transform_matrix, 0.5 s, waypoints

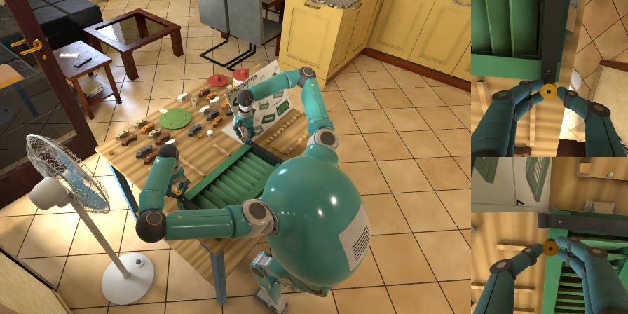R 452 -153 112, 1 1 -100, -99 -14 -1, 17, tips 0 -18 145, 12 17 147, -12 16 147. L 458 267 98, -1 0 -100, -4 100 0, 18, tips 0 19 145, 12 -16 147, -12 -16 146. Base. Camera -205 659 1122, 44 -51 -74, -76 -66 0
right matrix: 0.136 -0.991 0.014 0.452 -0.991 -0.135 0.010 -0.153 -0.008 -0.015 -1.000 0.112; gripper: 0.017; thumb: 0.000 -0.018 0.145; index: 0.012 0.017 0.147; middle: -0.012 0.016 0.147
left matrix: -0.999 -0.041 -0.011 0.458 -0.041 0.999 0.004 0.267 0.011 0.004 -1.000 0.098; gripper: 0.018; thumb: 0.000 0.019 0.145; index: 0.012 -0.016 0.147; middle: -0.012 -0.016 0.146
base: 0.000 0.000 0.000

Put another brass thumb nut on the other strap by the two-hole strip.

right matrix: 0.620 -0.784 0.005 0.419 -0.784 -0.620 0.002 -0.166 0.001 -0.006 -1.000 0.098; gripper: 0.003; thumb: 0.000 -0.015 0.145; index: 0.012 0.015 0.146; middle: -0.012 0.014 0.146
left matrix: -0.999 -0.041 -0.011 0.457 -0.041 0.999 0.005 0.267 0.011 0.005 -1.000 0.099; gripper: 0.002; thumb: 0.000 0.011 0.142; index: 0.012 -0.010 0.145; middle: -0.012 -0.010 0.144
